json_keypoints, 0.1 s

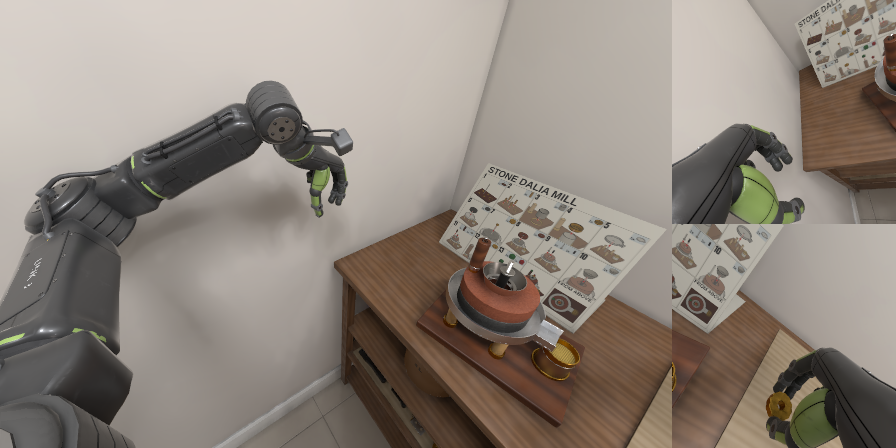R 525 -374 180, 0 0 -100, 87 -50 0, 26, tips 15 25 124, 24 66 125, 6 67 125, -10 43 57, -22 42 51. L 516 279 327, -1 1 -100, -100 10 1, 40, tips 15 -19 125, 24 -74 125, 6 -74 125, -10 -40 66, -22 -39 59. Base. Head 28 36. Camera 101 40 621, 72 38 -58, 47 -89 0
{"right": {"points": [525.7, -373.2, 299.8, 505.5, -362.4, 179.8, 545.2, -385.2, 179.8], "thumb": [14.9, 25.5, 124.1], "index": [23.9, 65.6, 125.4], "middle": [6.4, 66.8, 125.2], "ring": [-9.9, 43.0, 56.8], "little": [-21.8, 41.6, 51.4]}, "left": {"points": [517.2, 277.9, 447.4, 486.6, 281.4, 327.7, 546.0, 275.6, 327.2], "thumb": [15.2, -19.2, 124.6], "index": [23.7, -74.3, 125.2], "middle": [6.3, -73.7, 124.7], "ring": [-9.9, -40.2, 66.0], "little": [-21.6, -39.2, 59.3]}, "base": [0.0, 0.0, 0.000], "head": [0.484, 0.621]}

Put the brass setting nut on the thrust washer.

{"right": {"points": [542.1, -331.8, 314.7, 527.1, -327.0, 194.7, 556.4, -337.9, 194.7], "thumb": [14.8, 32.5, 123.0], "index": [23.0, 61.2, 124.3], "middle": [6.3, 62.9, 124.3], "ring": [-10.0, 42.6, 56.9], "little": [-21.4, 41.7, 50.9]}, "left": {"points": [517.1, 278.0, 447.1, 486.5, 281.6, 327.3, 546.0, 275.8, 326.8], "thumb": [15.0, -19.1, 124.3], "index": [23.7, -74.1, 125.1], "middle": [6.3, -73.9, 124.8], "ring": [-9.9, -40.1, 66.0], "little": [-21.2, -39.0, 59.3]}, "base": [0.2, 0.0, 0.000]}
